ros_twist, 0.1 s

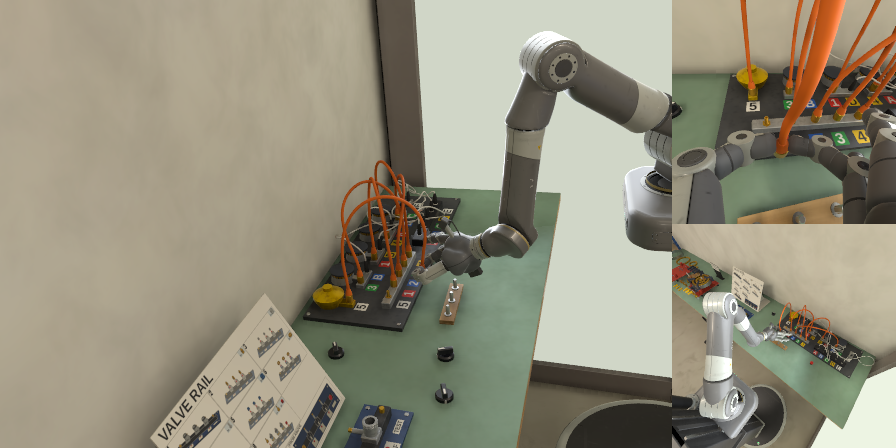R 636 129 119, 85 -19 -49, -20 -98 4, 9, tips 0 -19 158, 30 98 175, 0 13 160, -30 94 176. Base. Camera 277 1547 1019, 33 -83 -46, -94 -31 -12

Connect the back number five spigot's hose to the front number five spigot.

twist: {linear: {x: 0.053, y: 0.024, z: -0.001}, angular: {x: 0.32, y: -0.01, z: -0.89}}
gripper: {position: 0.000}
thumb: {thumb_x: 0.000, thumb_y: 0.000, thumb_z: 0.000}
index: {index_x: 0.000, index_y: 0.000, index_z: 0.000}
middle: {middle_x: 0.000, middle_y: 0.000, middle_z: 0.000}
ring: {ring_x: 0.000, ring_y: 0.000, ring_z: 0.000}
cmd_vel: {linear: {x: 0.000, y: 0.000}, angular: {z: 0.00}}
